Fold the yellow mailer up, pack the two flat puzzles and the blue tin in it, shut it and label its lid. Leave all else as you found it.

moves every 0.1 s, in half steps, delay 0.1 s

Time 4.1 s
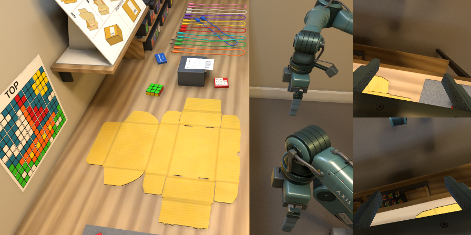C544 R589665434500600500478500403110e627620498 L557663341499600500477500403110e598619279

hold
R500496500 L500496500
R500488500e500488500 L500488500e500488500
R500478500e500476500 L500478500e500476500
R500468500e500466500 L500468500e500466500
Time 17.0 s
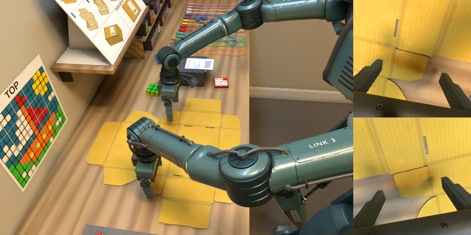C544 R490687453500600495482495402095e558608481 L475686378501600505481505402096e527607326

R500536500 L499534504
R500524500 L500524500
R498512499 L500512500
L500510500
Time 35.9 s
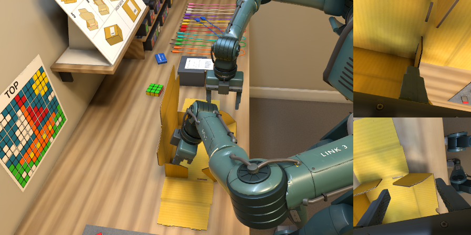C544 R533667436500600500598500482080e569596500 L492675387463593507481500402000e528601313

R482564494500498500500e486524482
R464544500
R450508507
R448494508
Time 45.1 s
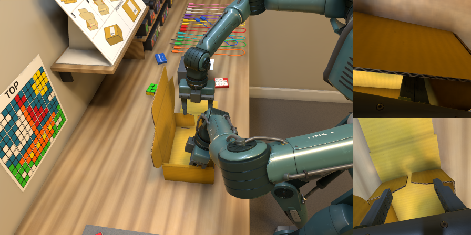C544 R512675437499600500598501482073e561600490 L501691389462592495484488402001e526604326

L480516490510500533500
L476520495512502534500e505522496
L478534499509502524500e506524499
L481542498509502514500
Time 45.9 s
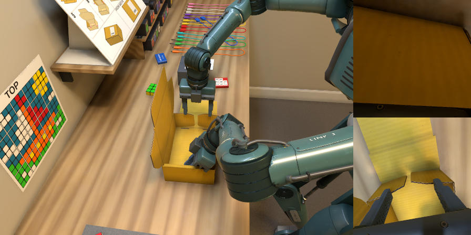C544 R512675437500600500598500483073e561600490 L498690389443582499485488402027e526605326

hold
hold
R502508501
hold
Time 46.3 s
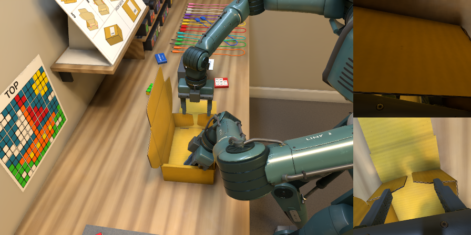C544 R511675437500600500598500483073e561600490 L498689390445583497484486402027e526605327

hold
L502508504507500500500
L507504510512500494500
L511500511511498486500
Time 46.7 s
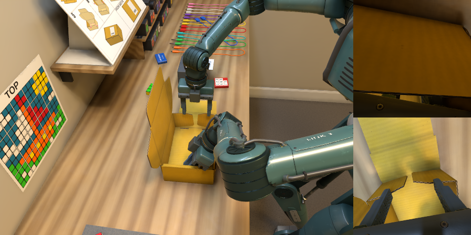C544 R511675437500600500598500483073e561600490 L498689390444583499484488402027e526605326

L511492509507498478500
L506484505502500474500e497478490
L505480504501500473500e496474495
L503480502499500472500e497478498
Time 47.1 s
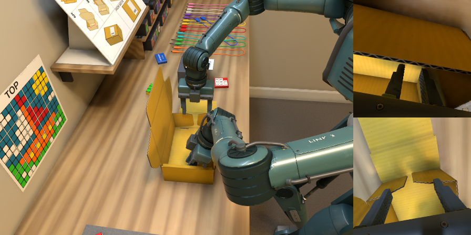C544 R511675437500600500598500483073e561600490 L500688391456590503484495401027e526602324

L506480502499500472500e497482500
L504484501500500480500e498490499
L502494501499500492500
hold
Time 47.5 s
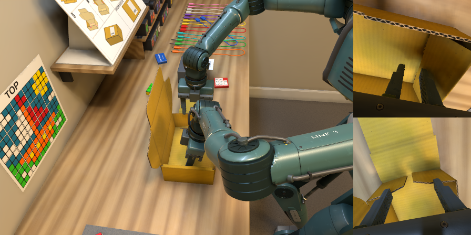C544 R511675437500600500598500483073e561600490 L501683392477597503483499401027e525599323

hold
hold
hold
R503512500500500500496 L495522494489498504500
R502514497500498500500 L490542490480496510490
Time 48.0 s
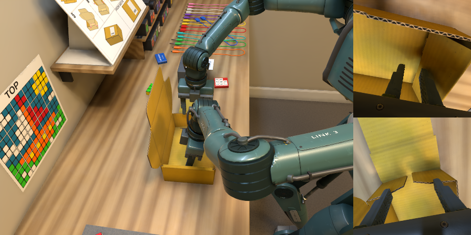C544 R511675437500600500598500483073e561600490 L501683392477597502483498401027e525599324

R504516495 L490546490483498509500
R504520495498498499500 L490538490489498504484
R504520495 L493530492
L496526495
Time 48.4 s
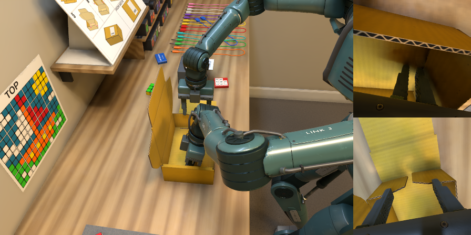C544 R511675437499600500599501484068e561600490 L500691390472596490486486402008e526603331

L494526488
L495526484498500499511
L494524478498500503500
L494524478500500507517
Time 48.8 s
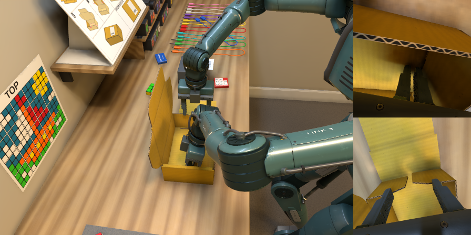C544 R511675437499600500599501484068e561600489 L500691390472596491486487402007e526603330

L493524482502500514500
L493526490507502520500e503506487
L492526491510502523500
L489524491510502523500
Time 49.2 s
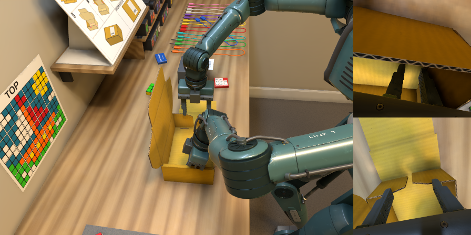C544 R511675436499600500599501484068e561600489 L499691388462592496486489402025e526603326

L484522491509500524500
R504520498501500498500 L482518491511500529500
L486516489509498522500
L490522487
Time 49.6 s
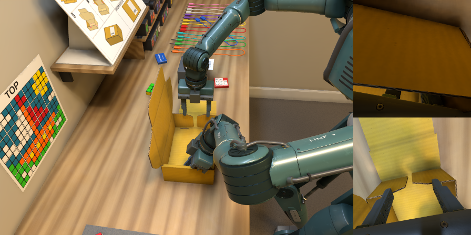C544 R511675436499600500599501484068e560600489 L498689389447585502485493401027e526604324

hold
L494526488505500506500
hold
hold
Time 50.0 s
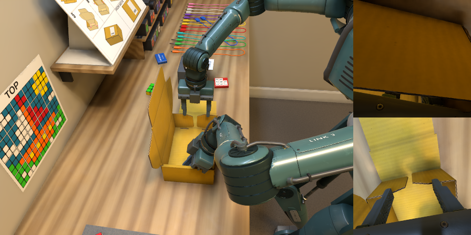C544 R511675436499600500599501484068e560600489 L497689389445583502486492401027e526604324

L487538490507500510500
L482548491507500513500
R504520498 L482550491
L486546492e506524495
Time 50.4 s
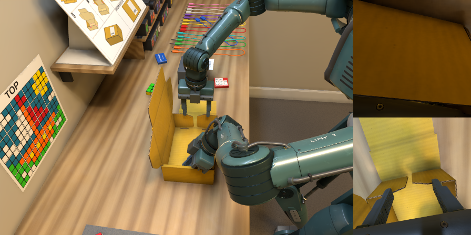C544 R511675436499600500599501484068e560600489 L497689389443582501486491401026e527605325

L494528498510500500500e502508494
L505508504507500490500
L505494504507500485500
L504482505506500479500
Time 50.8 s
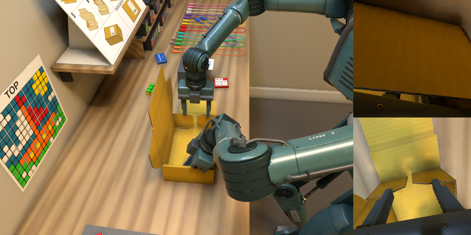C544 R511675436500600500599500484068e560600489 L498690389448586500485492401027e526603325

L501474506504500475500
L504472505502500474500
L505474504501500473500
L505476504501502473500
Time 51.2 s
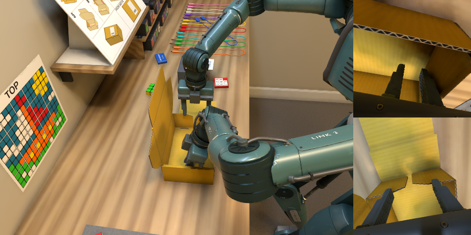C544 R511675436500600500599500485068e560600489 L499685389465594502485496401027e526599323

L502486504501502483500
hold
L499502502
hold
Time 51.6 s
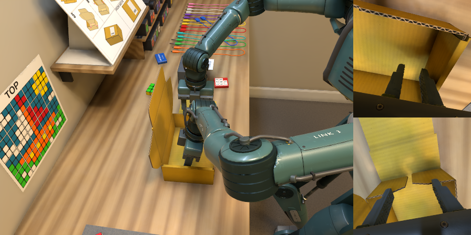C544 R511675436500600500599500485068e560600489 L500681390477597502484498401027e525597322

hold
hold
hold
L497504500
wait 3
R503498500 L500462497499500492500e498472496
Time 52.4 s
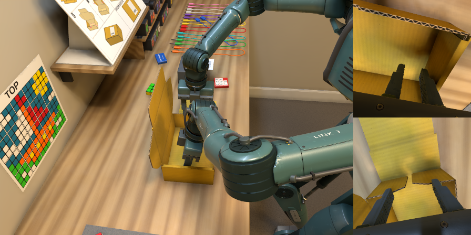C544 R511675436500600500599500485068e560600489 L500681390477597502484498401027e525597322

R506476502498502499500 L502428491498500483505
R516466512500516500500 L501440473499500482500
R527470523500530500519 L501476456500500480500
R524486531500536500500 L498504453500500480500
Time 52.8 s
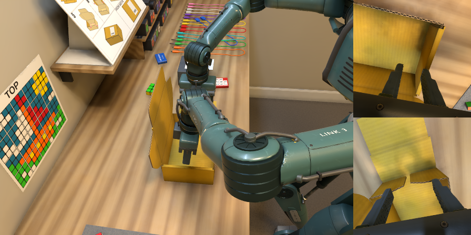C544 R514670438500600500597500476069e562598491 L500670386489599501483500401032e526591318

R516498535500536500500 L498524466502500484500
R512502537500536500500 L499542484502500491500
R512502537500536500500 L500554497500500497500
R511504539500536500500e521494521 L499558502e498526516
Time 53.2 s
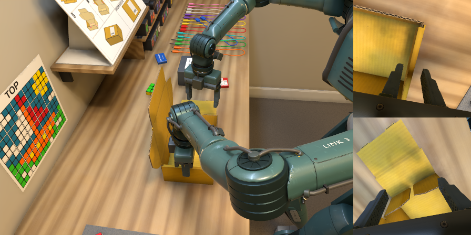C544 R517669446500600500587500450088e567597498 L500677380499600503484502401032e527594313

R509506537500536500500 L499558502e498524519
R507510533498536499500 L499558502
R504514531498536499500 L500554503500500500474
R501516526498538499500 L500532500
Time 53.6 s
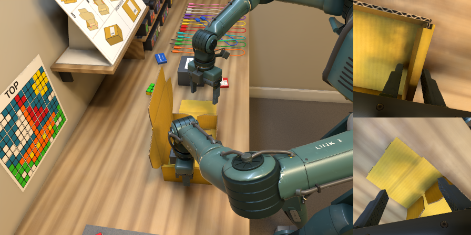C544 R519670453500600499572500431088e572597503 L500688380499600502483502401032e527600317

R497518520498536499500 L500510500
R494520518498536499500
R493522515498536499500
R492522517498536499500
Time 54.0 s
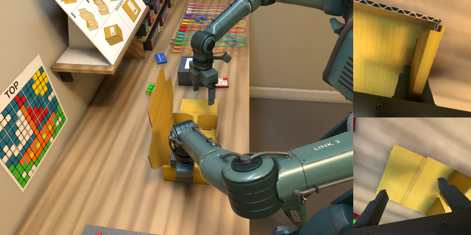C544 R518675458501600498546498411088e574599505 L500692380499600502484502401009e527603318

R492522517498536499500
R493522515497536500500
R493522515499536502500
R494524518500536500500e500502500
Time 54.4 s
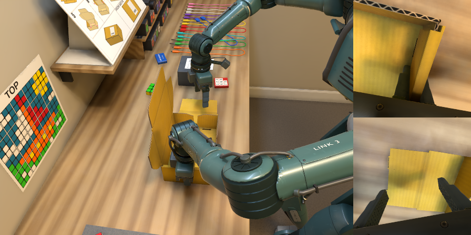C544 R517679461501600496523496403088e576602505 L500692380499600502484502401009e527603318

R493524515498536499500e498502499
R493522512497536500500e503512500
R494526511497534500500
R496538512498522499500
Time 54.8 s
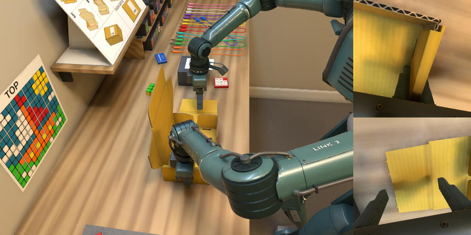C544 R516684465500600495495495400088e576604505 L500692380499600502484501401009e527603318

R498550506
R498542503
R499526502502500501500
R499518502
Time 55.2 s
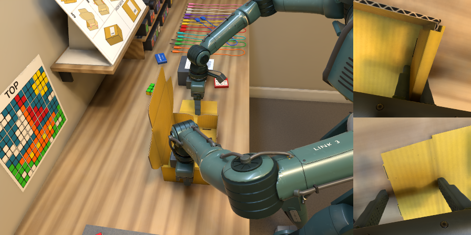C544 R515693466500600495484495401088e576608503 L500692380499600502484501401009e527603318

hold
hold
R497514490
R494510478
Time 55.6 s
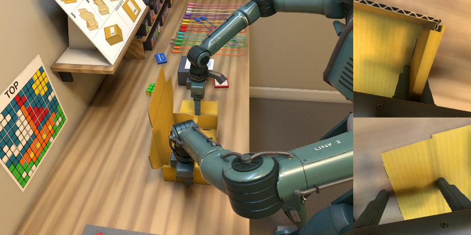C544 R515693466500600497484497401088e575608503 L500692380499600501484501401009e527603318

R493510472
R495508474
hold
R499504489494498501500
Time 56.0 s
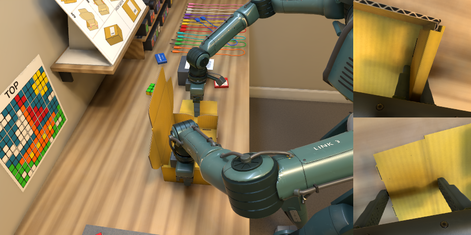C544 R514693464500600497484497401089e574609502 L500692380499600501484501401009e527603318

R499492489
R499476489492498501500
R498456486485500503500
R497446480482500504500e514478518
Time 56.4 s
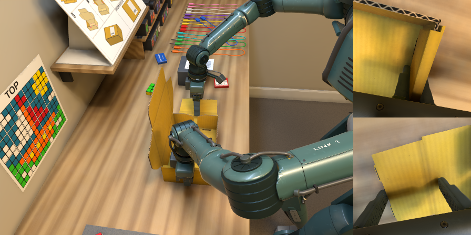C544 R514689463499600493485493401089e574608502 L499692380499600501484501401009e527603318

R495446471480498503500e512480514
R494452462479498504500e510488510
R494462455482498504500e500492503
R495474464
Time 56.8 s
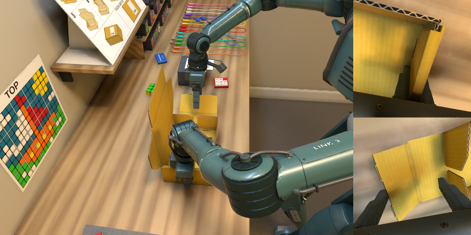C544 R513678458497598481485480403088e577604505 L499692379498600500484500401009e527603318

R503502512504500498500
R511528559515500497500
R509548554517500498500
R503556525514500498500
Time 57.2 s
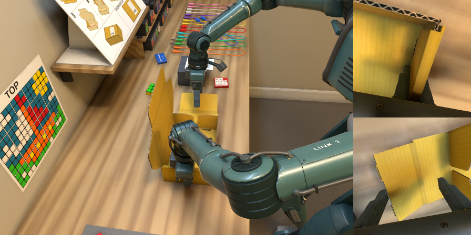C544 R514681463498599486485486402088e577604506 L499692380499600501483501401009e527603318

R500558507512500497500
R500554503510500497500
R499530489500500500500
R497500475490500503500
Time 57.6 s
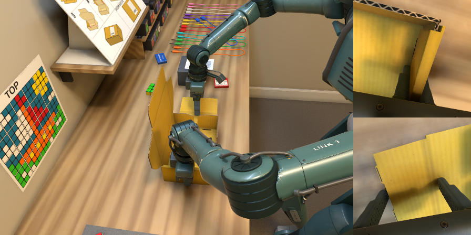C544 R515692464500600493485494401088e575609503 L500692380499600501483501401009e527603318

R493462460479498504500e506486509
R492426451474498505500
R488410430474498505500
R490416421478500503500
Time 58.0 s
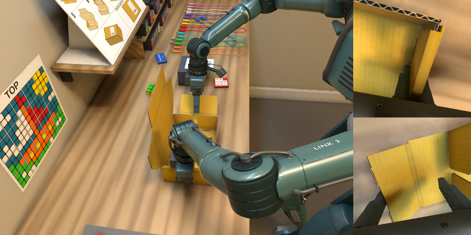C544 R513682456497598480485480403088e576606504 L499692379498600500484500401009e527603318

R488430423
R487444425496500499492
R489462429500498500500e462484468
R489476431503498500483e463484466
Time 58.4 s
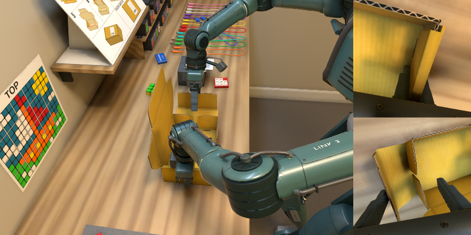C544 R511667440496596474485473405081e572603502 L499692380498600501484500401009e527603318

R491492440506500499500
R491504446507500498482
R492516454511500499500
R495526461517500498500
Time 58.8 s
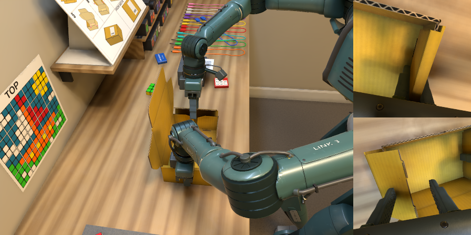C544 R509666427497598479485479403055e563601493 L499692380498600500483500401009e527603318

R494532468521500496500
R495534476525500497500
R497522488517500498500
hold
